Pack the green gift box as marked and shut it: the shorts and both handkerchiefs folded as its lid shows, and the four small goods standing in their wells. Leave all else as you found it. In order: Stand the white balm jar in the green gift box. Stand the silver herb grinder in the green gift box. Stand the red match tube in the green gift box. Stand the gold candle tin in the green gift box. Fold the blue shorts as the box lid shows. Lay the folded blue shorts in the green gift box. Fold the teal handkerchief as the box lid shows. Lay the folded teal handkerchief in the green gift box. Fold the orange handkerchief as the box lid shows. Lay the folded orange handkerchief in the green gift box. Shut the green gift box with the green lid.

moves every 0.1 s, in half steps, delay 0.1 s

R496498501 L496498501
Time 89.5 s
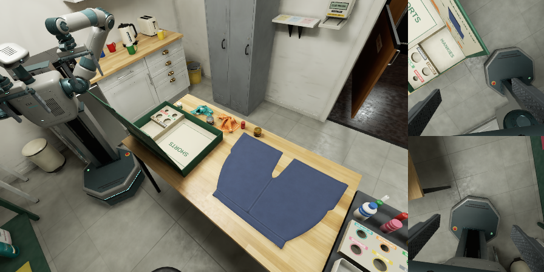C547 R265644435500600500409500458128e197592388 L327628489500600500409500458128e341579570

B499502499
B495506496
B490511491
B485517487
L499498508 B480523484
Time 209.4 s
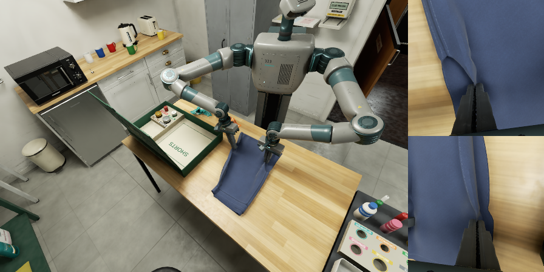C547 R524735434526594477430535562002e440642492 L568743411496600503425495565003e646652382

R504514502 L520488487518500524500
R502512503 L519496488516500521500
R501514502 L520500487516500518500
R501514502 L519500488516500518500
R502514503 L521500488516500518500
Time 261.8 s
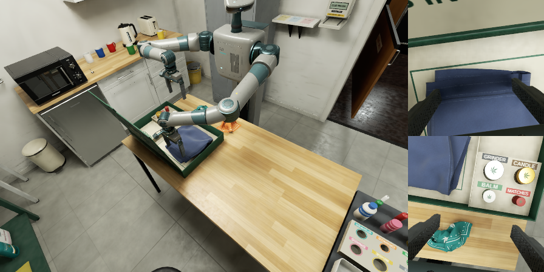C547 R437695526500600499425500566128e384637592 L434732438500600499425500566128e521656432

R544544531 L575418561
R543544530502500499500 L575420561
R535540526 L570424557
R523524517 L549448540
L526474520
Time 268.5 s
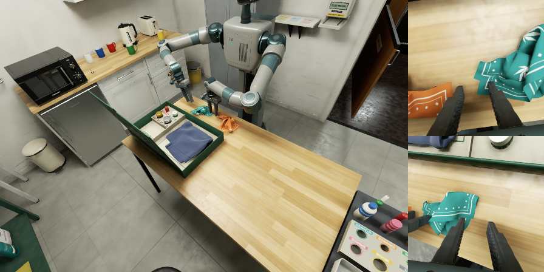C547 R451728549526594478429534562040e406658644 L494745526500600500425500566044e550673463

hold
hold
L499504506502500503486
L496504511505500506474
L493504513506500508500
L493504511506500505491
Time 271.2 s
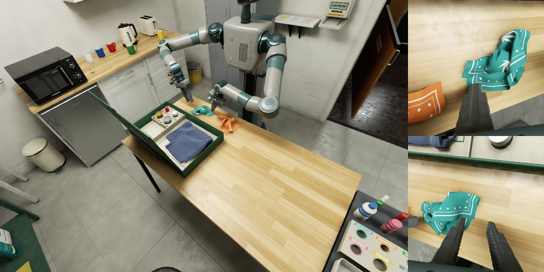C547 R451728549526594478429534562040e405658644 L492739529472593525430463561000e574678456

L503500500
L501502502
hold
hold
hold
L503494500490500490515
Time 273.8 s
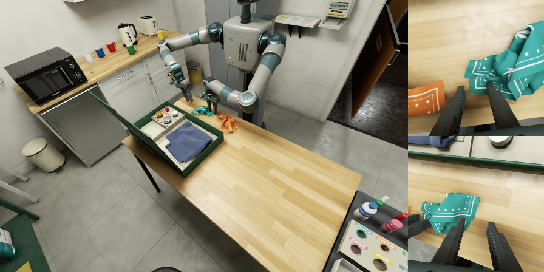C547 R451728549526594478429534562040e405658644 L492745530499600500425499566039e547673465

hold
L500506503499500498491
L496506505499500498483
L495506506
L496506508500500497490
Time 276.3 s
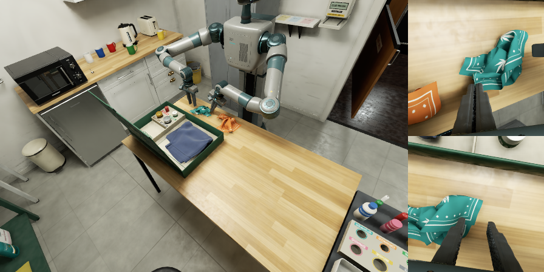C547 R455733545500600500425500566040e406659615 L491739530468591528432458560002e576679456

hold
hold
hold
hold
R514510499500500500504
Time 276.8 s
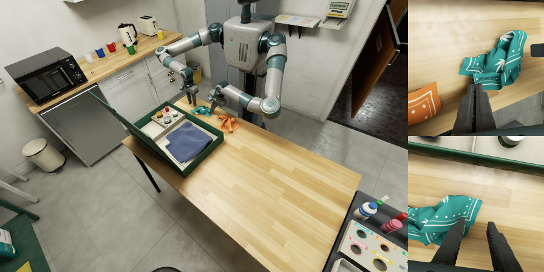C547 R454734546500600500425500566040e406659615 L491739531468591528432458560002e576680456

R523520497
R522518496
hold
R504500499
hold
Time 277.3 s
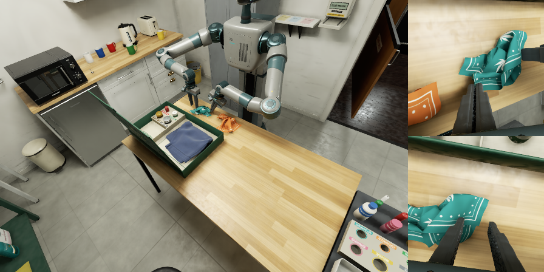C547 R458737545500600500425500566044e407662612 L491739531468591528432458560002e576680456

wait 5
R500498500
hold
hold
R501498502
hold
hold
R501512502
R501524502
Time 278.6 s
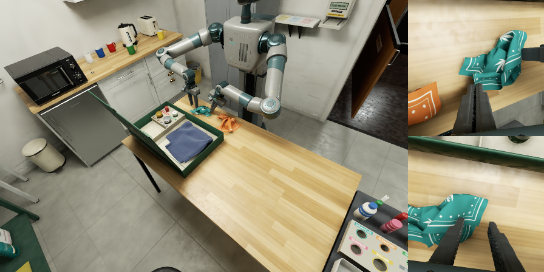C547 R457737545500600500425500566044e407662612 L491739531468591528432458560002e576680456

R501534502
R503534500
R503526500
R501518502
R501512502
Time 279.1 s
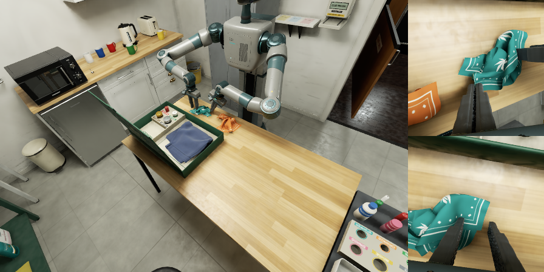C547 R457744545500600500425500566044e408666613 L491739531468591528432458560002e576680456

R501510502
R503506500
hold
hold
R506502498500500500491
R509502495500500500481
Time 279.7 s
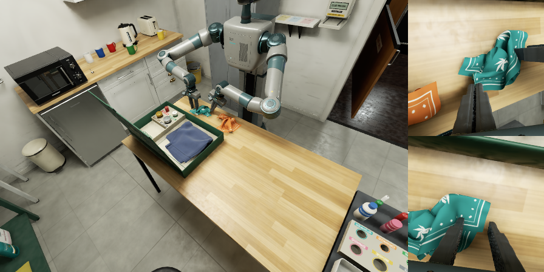C547 R457745545500600500425500566043e408667613 L491739531468591528432458560002e576680456

R512500493
R512500493501500502490
R511500491
R511500491500500500493
R511502491
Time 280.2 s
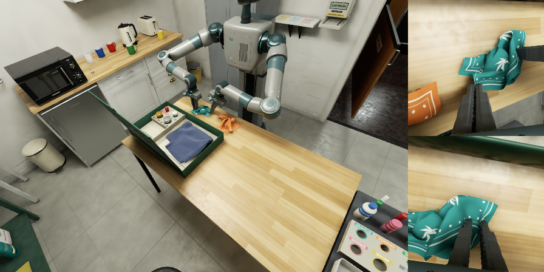C547 R459745543500600500425500566006e409667610 L491739531468591528432458560002e576680456

R512502493500500500495
R511500494
hold
R506502498
hold
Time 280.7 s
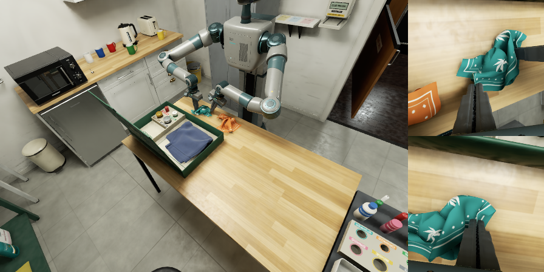C547 R461745542500600500425500566002e409668608 L491739531468591528432458560002e576680456

hold
hold
R501480504491500492500 L502488499
R499460506484500482500 L499478496
R499444508479500476500 L499468493
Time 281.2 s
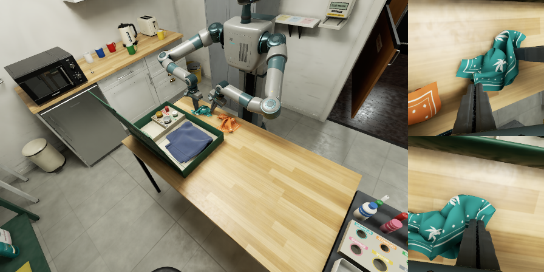C547 R461742542504600496425506566002e408667613 L491737530468591528432458560002e576679456

R501440507479500476500 L499466493
R502438506480498477500 L501456489503498500500
R501434504483496478500 L502448486505494504500
R501432504484494479500e489466564 L502440483504492505500
R502432506484494479500 L504438482505492506500
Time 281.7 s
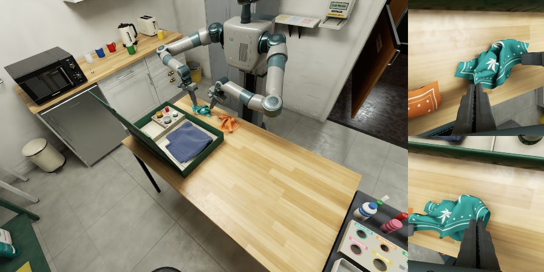C547 R461730543520596483426527562002e406662627 L491728528466590528431456558002e577674454

R502432506484492479500 L502436483505494506500
R501430507484492479500 L503436480505494506500
R501430507484492479500 L502436483504494505500
R502430506485494481500 L502436483504494505500
R501424504489498486500 L503428485504498505500
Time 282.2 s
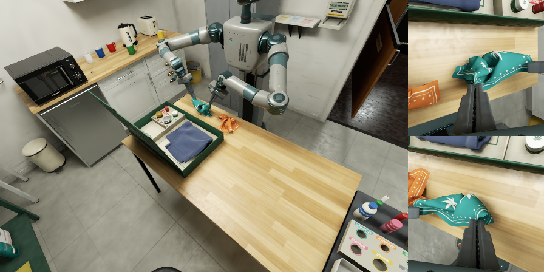C547 R460714544536589473429545554002e405656640 L491714523461587529430451553002e581667450

R501418502493502491500 L503420488504502505500
R503414500495504494500 L504414489504504505500e507442487
R503412500 L504412489505504504500
R501412502498504497500e495460504 L504412489505504504500
R500410500498504497500 L503410490504504505500
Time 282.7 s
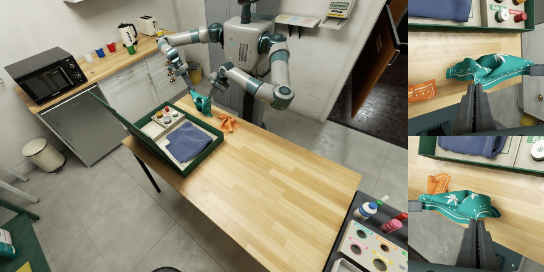C547 R460696545541585468432552552002e404649646 L491696520459585532433448552002e584656447

R500412500496504495500 L503412490502506503500
R502412499496504495500 L503412490502506503500
R502412499496504495500 L503412490504506505500
R500410500498504497500 L504412489504504505500
R503412500498504497500e498464494 L504412489504504505500
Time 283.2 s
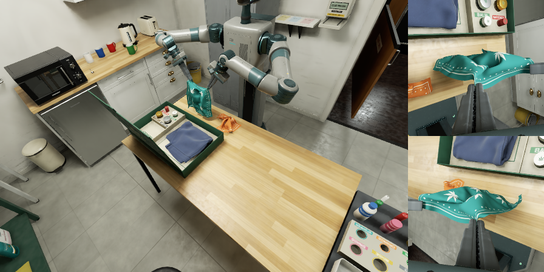C547 R459676545542583464436555553002e404641646 L491676518458583536436445554002e585645446

R503416500498504497500 L505416491502504503500
R503442500 L504442495
L502472499501502502500
L501492502
R502498499
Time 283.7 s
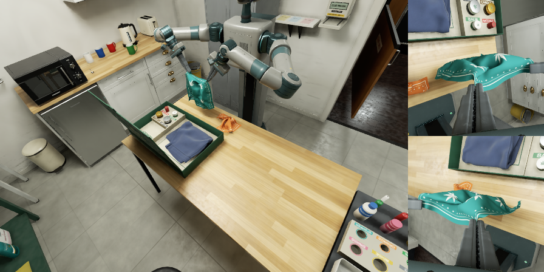C547 R459663545543582462438557554002e404635645 L491663516457582538439443554002e585637445

hold
hold
hold
hold
hold
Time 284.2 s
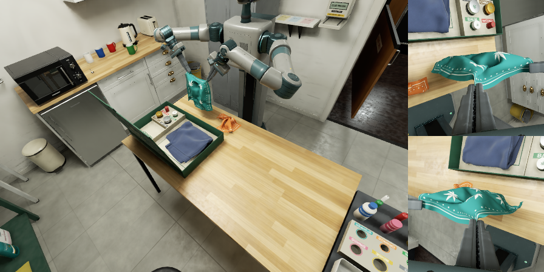C547 R459663544543582462438557554002e404635645 L492663516457582538439443554002e586637445

hold
hold
hold
hold
hold
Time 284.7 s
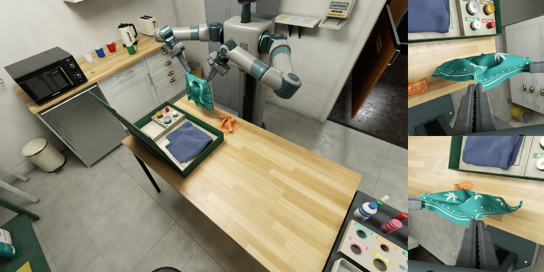C547 R459663544543582462438557554002e404635645 L492663516457582538439443554002e586637445

hold
hold
hold
hold
hold
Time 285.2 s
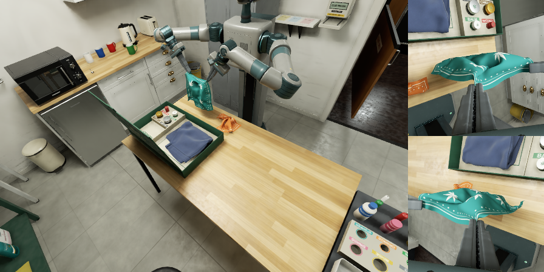C547 R459663544543582462438557554002e404635645 L492663516457582538439443554002e586637445

hold
R515498493498500497500 L520498490501500502500
R529498485496500495500 L537498476502500503500
R538498478496500495500 L550498466505500506500
R542496475496500495500 L555498463506500505500
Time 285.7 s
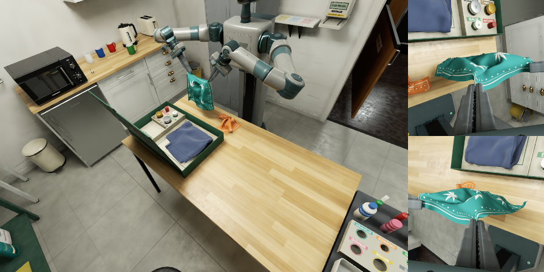C547 R463663542544581461439559553002e403636643 L496663513456581539440441554002e593639444

R540496477495500494500 L554498466506500505500
R538498478495500494500 L553500467504500505500
R537498479494500495500e497502477 L551498468504500505500
R537498482494500495500 L548498470504500505500
R526498488 L534498479
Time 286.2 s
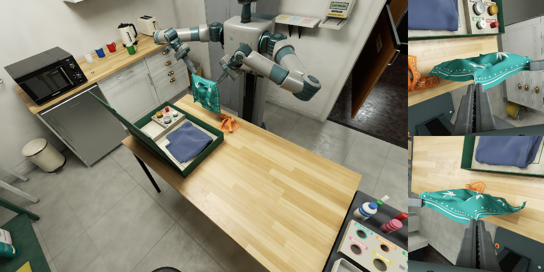C547 R470663537547578459441563551002e403636638 L507663506452578542442437551002e608642445

hold
hold
hold
hold
hold
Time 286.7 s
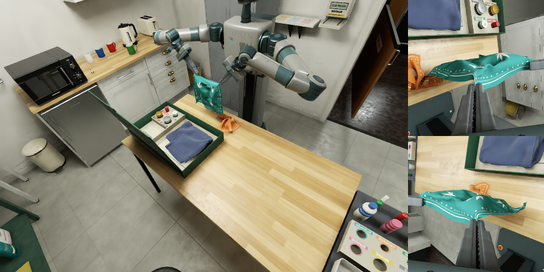C547 R473663536548577458442564550002e403636636 L510663504452577542442436551002e615644445

hold
R504498502
hold
hold
hold
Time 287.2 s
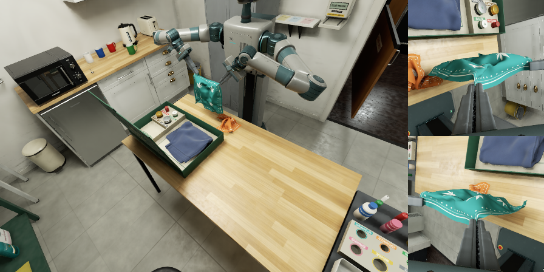C547 R473663536548577458442564550002e403636636 L510663503452577542442436551002e615644445

hold
hold
hold
hold
hold
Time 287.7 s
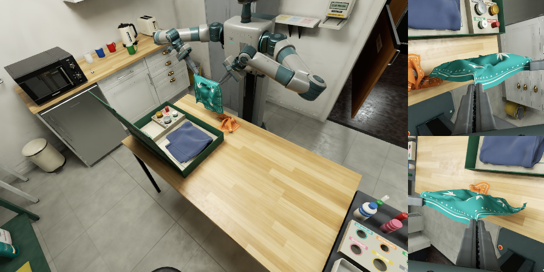C547 R473663536548577458442564550002e403636636 L510663504452577542442436551002e615644445

B500504500
B500511500
B500519500
L508498497 B501528500
B501536500
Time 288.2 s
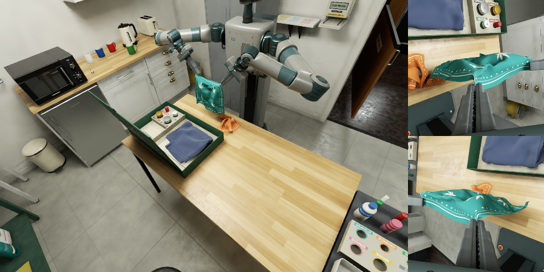C547 R478663531548576457442564550002e408636631 L515663499452577542442436551002e621644440

B501543500
B501549500
B501554499
B501559499
B502564500
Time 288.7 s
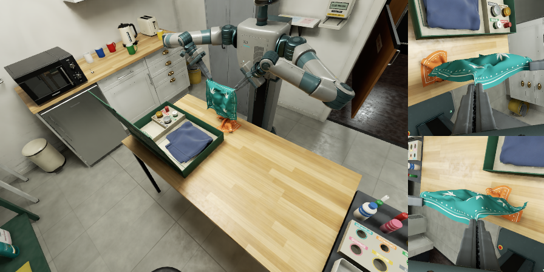C547 R496663515548577457442564550002e424636617 L533663482452577542442436551002e636643426

B502567500
B501568500
B501569500
B502569500
B502568500
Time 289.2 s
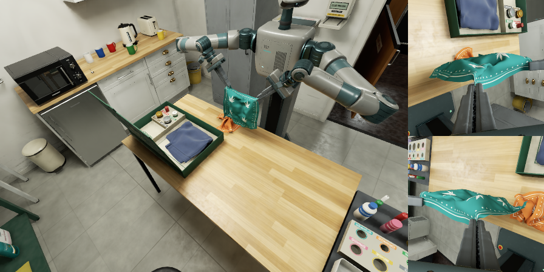C547 R524663489548577458442564551002e451636592 L561663457452577542442436551002e663643401

B501566500
B501563500
B501559500
B501553500
B501547500
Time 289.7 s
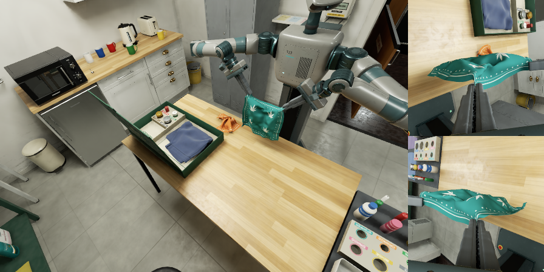C547 R550663465548577458442564551002e477636568 L587663433452577542443436551002e689643377

B501541500
B501534500
B501526500
B501517500
L498498507500500500500 B500509500
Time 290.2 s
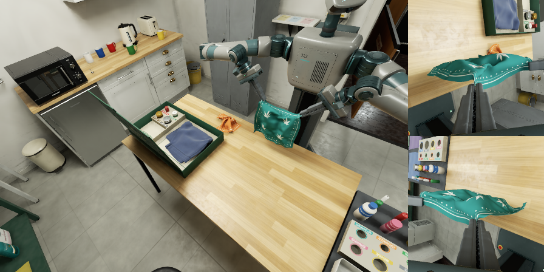C547 R565663452548577458442564551002e494636553 L601663419452577543443436551002e705643361

hold
hold
hold
hold
L503498498
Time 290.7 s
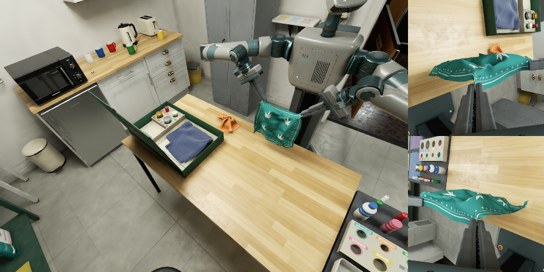C547 R564663452548577457442564550002e495636553 L601663420452577542442436551002e706644361

hold
hold
hold
hold
hold
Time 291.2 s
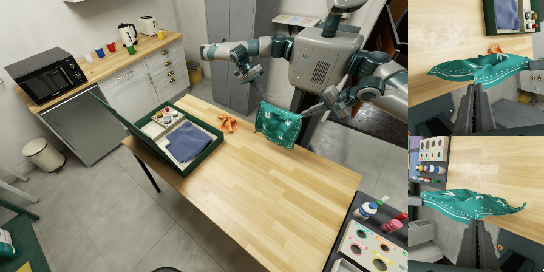C547 R564663452548577457442564551002e494636552 L601663419452577542442436551002e706644361

hold
hold
hold
hold
R506520508509500493500 L509520508509500493500
R511542514519500483500 L517542512519500483500
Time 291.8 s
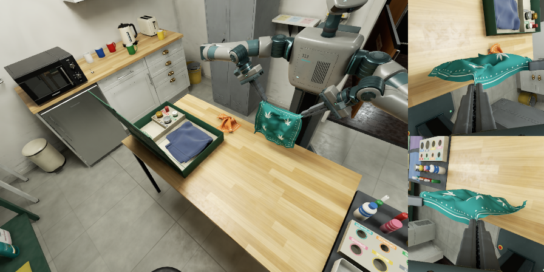C547 R564663452548577457442564551002e494636552 L601663419452577542442436551002e706644361

R515556519527500476500 L521556514527500476500
R515558519526500475500 L521558514527500476500
R516558521527500476500 L522558516527500476500
R513556520526500478500 L522556516526500478500
R507548512519500483500 L513550507519500483500
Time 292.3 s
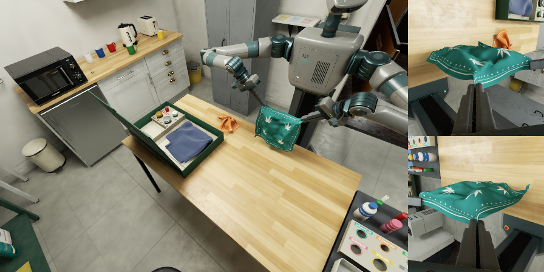C547 R567675455560574471453562562002e495644551 L605674422464574556432437539002e707651362

R498542501511500489500 L502544499511500489500
R495538494506500495500e501518492 L495538494505500494500
R493536491505500496500e501514489 L491536492505500496500
R485532484503500498500 L485532484503500498500
R480532477503500498500 L480530477503498498500
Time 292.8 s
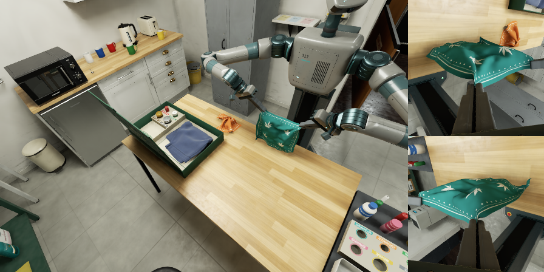C547 R567685455567571479458560568002e495650549 L605686421471571564427440533002e706659363

R475530471503502498500 L475530471503498498500
R474530470505502496500 L475530471505500496500e474512500
R474528470 L474528470505500496500
R475528471503500498500 L474528470502500496500
R475528474504500499500 L475528471
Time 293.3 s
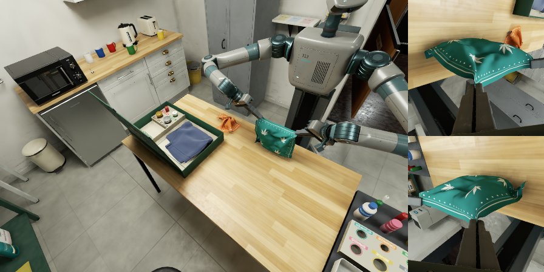C547 R561692449569570481460559570002e496654545 L600692415473569567425441531002e702661363

R476528473504500499500 L475528474500500497500
R476528473504500499500 L476528473500500497500
R476528473 L476528473502500496500
R476528473503500500500 L476530473
R476530473503500500500 L476530473499500496500
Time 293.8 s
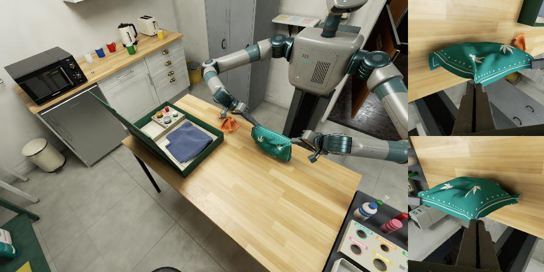C547 R555699442570569484460557572002e497658537 L594699408475569568424443530002e694665364

R476530473503498500500e506508462 L476530476499500496500
R476530473504500499500 L475528474
R476528473 L475528474500500497500
R476528473504500502500 L475528471500500497500
R474526470504498502500 L474526470500502497500
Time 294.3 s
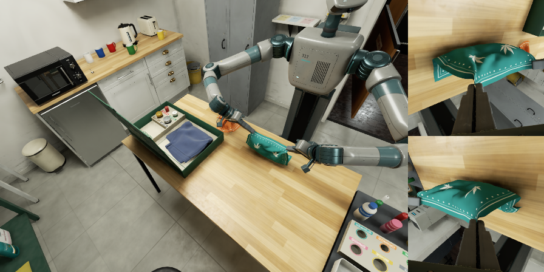C547 R550706436571569486460556573002e498660531 L588706402477570568422445530002e688667364

R473522468504498502500 L473522468499502496500
R471520466504498502500 L470520468499502496500
R469520466504500502500 L470520468498500494500
R469520466504500502500 L469520466499500496500
R469520466504498502500 L470520465499502496500
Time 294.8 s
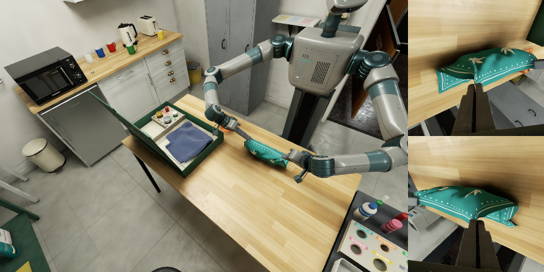C547 R542712428571570490459552575002e501662519 L581712394481570569421448531002e676668366

R470520465504498502500 L470520465499502496500
R471518466504498502500 L470518468
R471514466 L470514468498500497500
R471510466 L471510466
R473506468 L471506466
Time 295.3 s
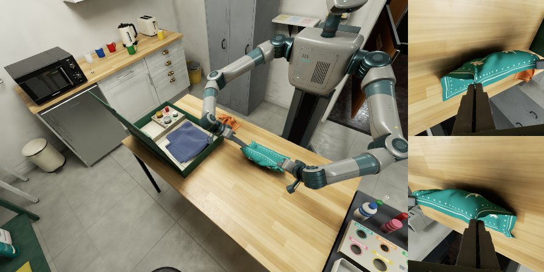C547 R535716419571570493458550575002e505662507 L574716386484570569420450532002e664667368

R473506468 L470506468
R470504468 L471506469
R473506468 L474506472
R483502481 L483502481
R494500492
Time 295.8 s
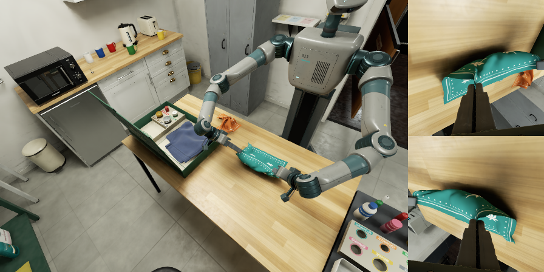C547 R529718412571570493458550575002e509662498 L567718379484570569420450532002e655666371

hold
hold
hold
hold
R511496514499500506500 L513498513494502502500
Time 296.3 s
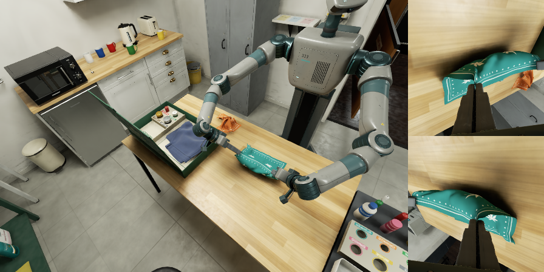C547 R528718411570571493457550575002e510661496 L566718377484571569420450533002e653665371

R520494530499498511500 L524494527490502503500
R527492542495496514500e470488553 L533492536485504504500
R531490544495496514500e473488554 L533490540485504504500e555496483
R528496539495496514500 L531496537486504505500e543494484
R524504534495498514500 L526502533488502504500e540498489
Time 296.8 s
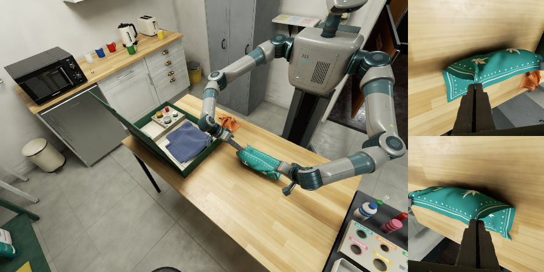C547 R532717417564576492452548574002e505659506 L571717382484576563421452538002e663665368

R522508531494498512500 L523508530488502504500
R522508531494498512500 L522508531487502503500
R523506533494496512500 L523508533485504504500
R524506532495496514500 L523508533485504504500
R522512531495498514500 L523512530485502504500
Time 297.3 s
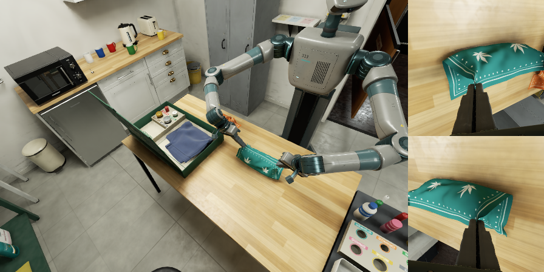C547 R537719425555583490445545570002e501658518 L576719390483583553424454546002e674665365

R522516528495498514500 L522516528485502504500
R521520527494498515500 L521520527485502504500
R521520527494498515500 L521520527485502504500
R519520528494498515500 L521518527485502504500
R521522527494498515500 L521520527485502504500
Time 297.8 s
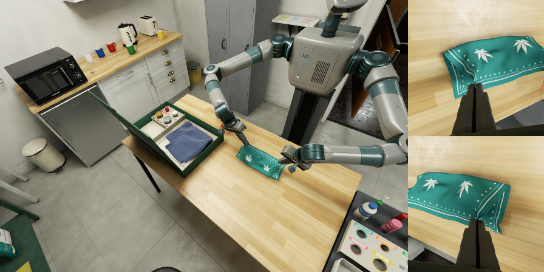C547 R542723431545588487439542568002e499658525 L581723396481588544426458552002e680666365

R521528527495498516500 L521528527482502503500
R521534527493498518500 L521536527482502503500
R520540525495498519500 L520540525480502503500
R520540523495498516500 L520540523481502502500
R512526516497498512500 L513526517487500503500
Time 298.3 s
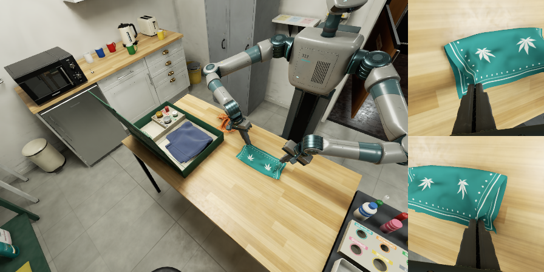C547 R546730436535592484433537565002e498660529 L585730401479592533428463558002e683668365

R507510509
hold
hold
hold
hold
hold
